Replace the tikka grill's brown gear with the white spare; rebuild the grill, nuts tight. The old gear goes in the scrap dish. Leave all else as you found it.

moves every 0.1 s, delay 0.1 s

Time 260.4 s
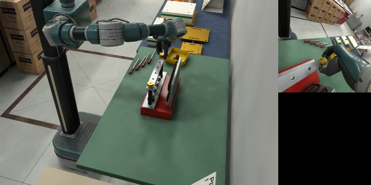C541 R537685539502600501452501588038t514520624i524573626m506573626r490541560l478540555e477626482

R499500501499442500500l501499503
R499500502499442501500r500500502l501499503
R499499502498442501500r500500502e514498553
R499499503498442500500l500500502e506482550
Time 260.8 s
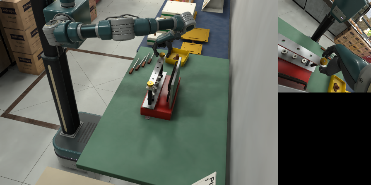C541 R537685539501600503403501524038t515520624i524573626m506573626r490540565l479539558e487630502

R499498503498442499500
R499498501498442500500
R499499500499442500500e499495499
R500500501499442500500e499503484
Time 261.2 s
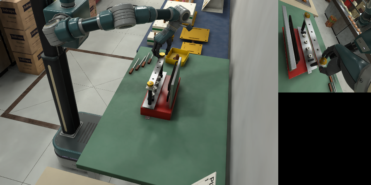C541 R537685539500600501417501444038t515521624i524573626m506573626r490540566l478539560e488623516

R500499501500442499500e495490483
R500499501500442499500e488474485
R499499501499442500500
R498499501499443500500
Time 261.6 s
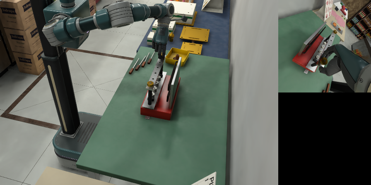C541 R537685539500600501487501401038t515521624i524573626m506573626r490540566l478539560e485618509

R499500501500443500500e484491463
R499500501500443500500
R498499501499443500500
R498498501500443500500
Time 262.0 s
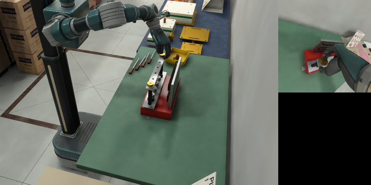C541 R537685539500600499564500423038t515521624i524573626m506573626r490540566l478539560e478612495

R498499501500443500500
R499500501500444500500
R499501501500445500500e476516461
R500501500500451500500
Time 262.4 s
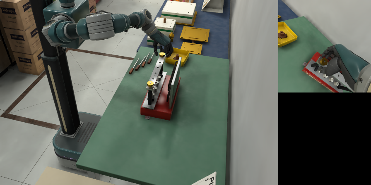C541 R536684540501600498600499495038t515521624i524573626m506573626r490540566l478539560e468615476

R500501500500457500500
R501501500501463500500
R501500500501476499500
hold
